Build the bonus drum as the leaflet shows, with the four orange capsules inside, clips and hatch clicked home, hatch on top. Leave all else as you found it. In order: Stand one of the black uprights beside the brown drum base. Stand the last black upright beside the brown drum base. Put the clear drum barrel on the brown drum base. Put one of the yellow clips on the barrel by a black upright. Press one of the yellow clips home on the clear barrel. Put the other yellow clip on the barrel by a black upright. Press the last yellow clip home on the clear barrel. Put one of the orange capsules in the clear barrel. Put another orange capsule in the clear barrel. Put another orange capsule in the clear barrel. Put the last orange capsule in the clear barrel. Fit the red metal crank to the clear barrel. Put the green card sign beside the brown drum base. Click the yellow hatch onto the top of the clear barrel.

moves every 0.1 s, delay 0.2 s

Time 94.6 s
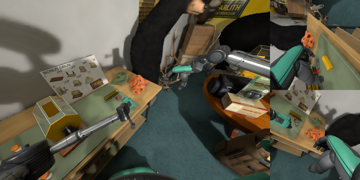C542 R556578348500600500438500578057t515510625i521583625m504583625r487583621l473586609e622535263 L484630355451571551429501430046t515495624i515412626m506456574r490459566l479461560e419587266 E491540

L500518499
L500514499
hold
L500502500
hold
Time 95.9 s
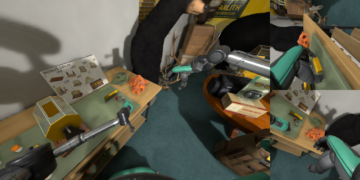C542 R556578348500600500437500578057t515510625i521583625m504583625r487583621l473586609e623535263 L484640356452570553428502431039t515490624i515416626m506456574r490459566l479461560e421589264 E491540

Lt500497500i500505500
Lt500497500i500505500
Lt500496500i500505500
Li500506499
Lt501483498i502517497m500500498r500500497l500500498
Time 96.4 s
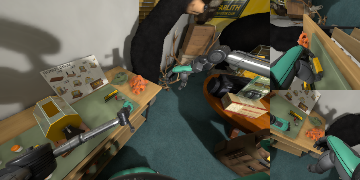C542 R556578348500600500437500578057t515510625i521583625m504583625r487583621l473586609e623535263 L484640356452570553428502431031t515485624i515423626m506456574r490459566l479461560e421589264 E491540

Lt502472494i503527493m500500497
Lt503468491i504530491m500500497r500500497l501500497
Lt503467491i504532490m500500497r500500497l501499497
Lm500500497r500500497
Lm500500497r500500497l500500498
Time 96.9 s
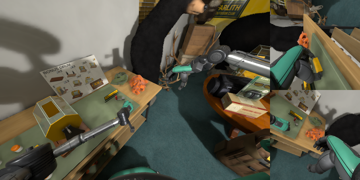C542 R556578348500600500438500578057t515510625i521583625m504583625r487583621l473586609e623535263 L484640356452570553428502431028t515483624i515425625m506456571r490460563l479461557e421589264 E491540

Lm500500497r500500497l500500498
hold
L500498500t502467491m500500497r500499497l500499498
L500491500
L500482501m500500497r500499498l500499498
L500469501
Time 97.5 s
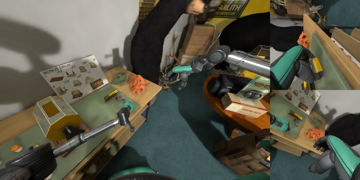C542 R556578348500600500438500578057t515510625i521583625m504583625r487583621l473586609e623535263 L484640356452570553428502431028t515483624i514425625m506456566r490459559l479460553e421589264 E491540

L500460501m500499498r499499499l500499499
L500453501e490487510
L501450501e491485512
R500500500 L500450501
L501450502
